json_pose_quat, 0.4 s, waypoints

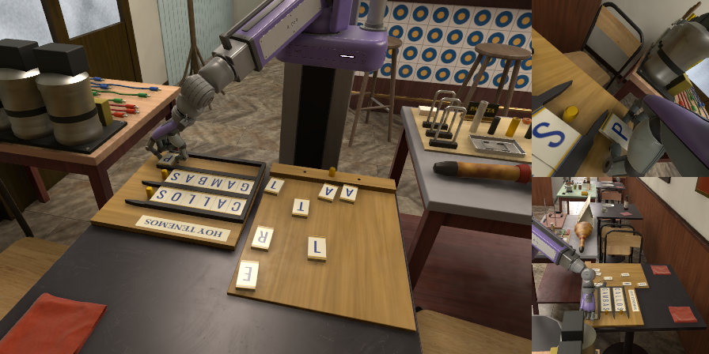R 495 -317 20, -1 7 -100, 8 -99 -7, 18, tips 18 21 105, 17 75 105, 6 33 76, -7 29 69, -17 31 61. Base. Camera 1223 161 545, -80 -21 -57, -28 96 3
{"arm": {"position": [0.495, -0.317, 0.020], "rotation": [0.037, -0.998, -0.041, 0.003], "gripper": 0.018, "thumb": [0.018, 0.021, 0.105], "index": [0.017, 0.075, 0.105], "middle": [0.006, 0.033, 0.076], "ring": [-0.007, 0.029, 0.069], "little": [-0.017, 0.031, 0.061]}, "base": [0.000, 0.000, 0.000]}

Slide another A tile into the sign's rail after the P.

{"arm": {"position": [0.490, -0.247, 0.023], "rotation": [0.080, -0.996, -0.035, 0.004], "gripper": 0.019, "middle": [0.006, 0.034, 0.076], "little": [-0.018, 0.031, 0.061]}}
